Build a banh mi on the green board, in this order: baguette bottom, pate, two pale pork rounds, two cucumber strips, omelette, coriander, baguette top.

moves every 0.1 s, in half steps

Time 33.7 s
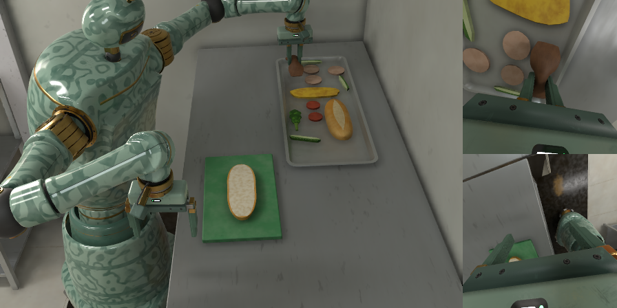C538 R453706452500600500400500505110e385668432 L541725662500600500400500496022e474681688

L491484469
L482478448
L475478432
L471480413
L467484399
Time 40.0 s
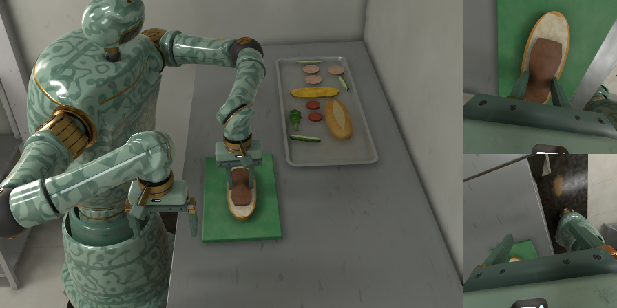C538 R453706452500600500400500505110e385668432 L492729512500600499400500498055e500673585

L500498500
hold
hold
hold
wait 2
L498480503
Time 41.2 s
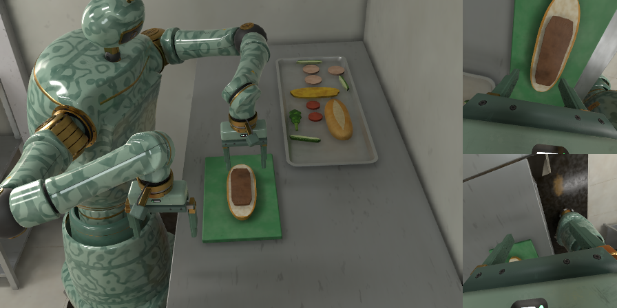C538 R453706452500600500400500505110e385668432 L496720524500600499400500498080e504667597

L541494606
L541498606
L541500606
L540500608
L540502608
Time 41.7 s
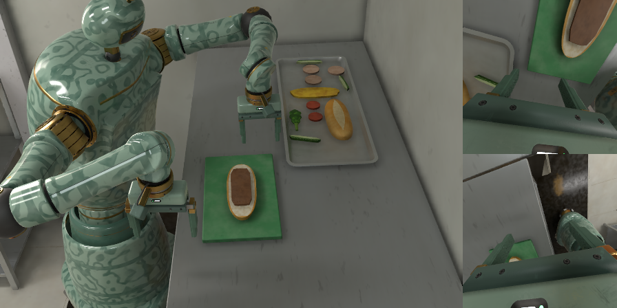C538 R453706452500600500400500505110e385668432 L507720551500600499400500498080e508667625

L540502608
L541502606
L541502606
L540502608
L540502608
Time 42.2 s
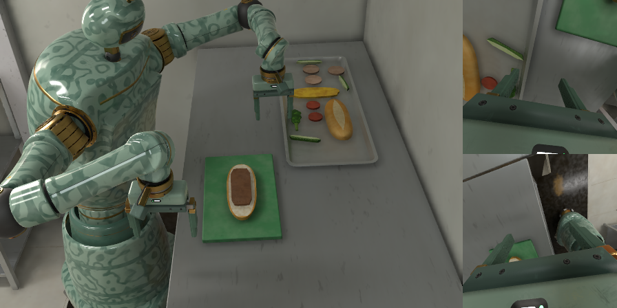C538 R453706452500600500400500505110e385668432 L518720578500600499400500498080e504671650

L541502606
L541502606
L541502606
L540502605503500499500
L540502605
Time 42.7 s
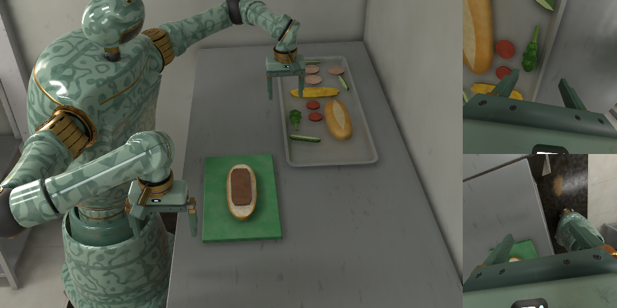C538 R453706452500600500400500505110e385668432 L529721606500600499400500498080e493675669

L540502605
L540500605
L540500605
L540500605
L540502605
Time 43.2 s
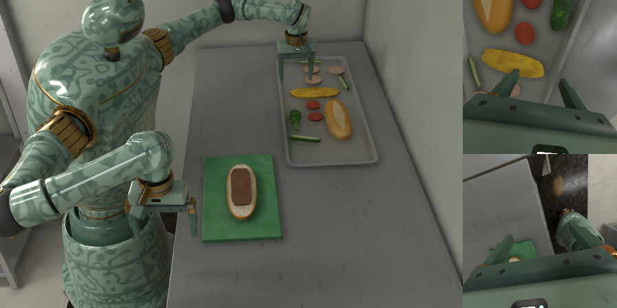C538 R453706452500600500400500505110e385668432 L539721633500600499400500498080e484679679

L540502605
L541504603
L541506603
L540512601
L535522593
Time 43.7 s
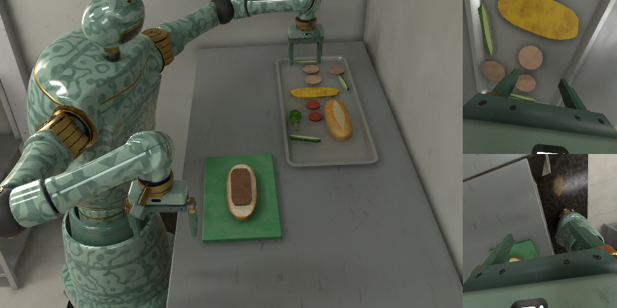C538 R453706452500600500400500505110e385668432 L550723660500600499400500498080e482680682

L530532578
L520536549
L510534522
L504522505
hold
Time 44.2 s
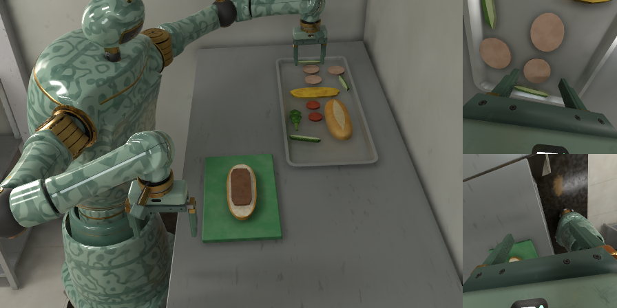C538 R453706452500600500400500505110e385668432 L555731672500600499400500498080e483683681

hold
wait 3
L500498500
L501498498
hold
hold
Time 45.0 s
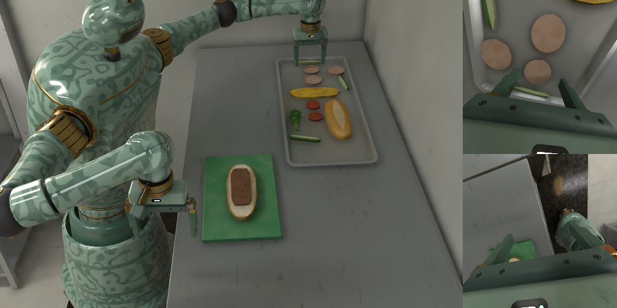C538 R453706452500600500400500505110e385668432 L555731671500600500400500498080e483683681

hold
L504510500501500503488
L508520498
L507524497
L503520499
L499514502
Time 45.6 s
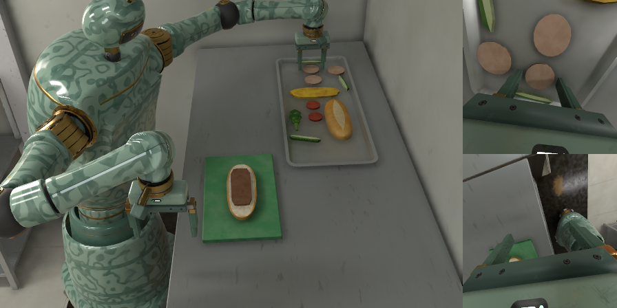C538 R453706452500600500400500505110e385668432 L556735671499600500400499498068e485684679

L499510502
hold
hold
L500500500500500500462
hold
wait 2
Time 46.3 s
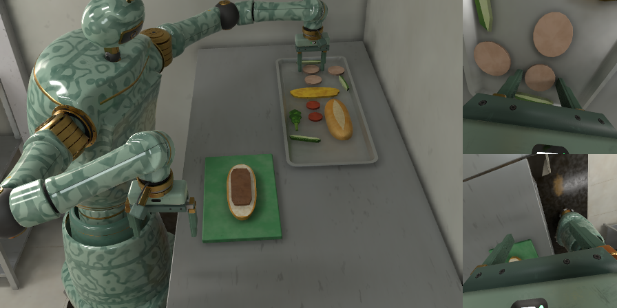C538 R453706452500600500400500505110e385668432 L556737671499600500400499498057e484684680

hold
hold
hold
L497492501
L497482501
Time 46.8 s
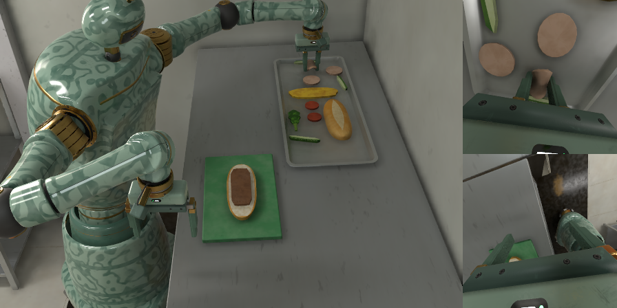C538 R453706452500600500400500505110e385668432 L556736671499600500400499498030e484684680

L498468499
L500460500
L500460500
L500464500
L499478502
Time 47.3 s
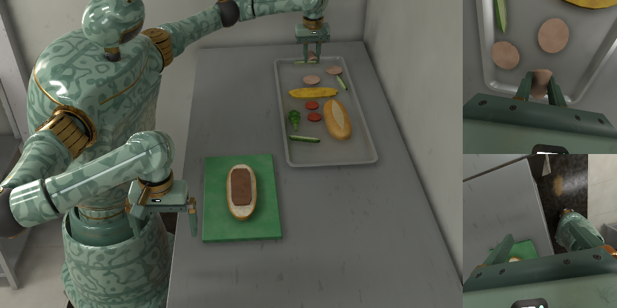C538 R453706452500600500400500505110e385668432 L557727671499600500400499498030e485682679

L497490501
hold
hold
L500500500
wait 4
L498498499
L494492487
